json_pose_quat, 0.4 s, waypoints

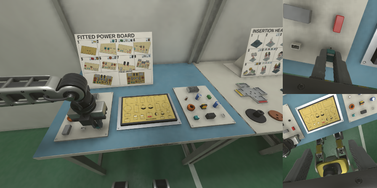R 390 -106 479, 0 0 -100, -5 -100 0, 70. L 332 170 37, 0 0 -100, 6 -100 0, 14. Base. Head -2 46. Camera 121 -3 430, 70 -3 -72, -4 -100 0
{"right": {"position": [0.390, -0.106, 0.479], "rotation": [0.000, -1.000, 0.027, -0.001], "gripper": 0.070}, "left": {"position": [0.332, 0.170, 0.037], "rotation": [0.000, 1.000, 0.029, -0.001], "gripper": 0.014}, "base": [0.000, 0.000, 0.000], "head": [-0.042, 0.798]}

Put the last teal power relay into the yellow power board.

{"right": {"position": [0.380, -0.159, 0.384], "rotation": [-0.001, -0.964, 0.265, -0.001], "gripper": 0.024}, "left": {"position": [0.342, 0.127, 0.055], "gripper": 0.000}}
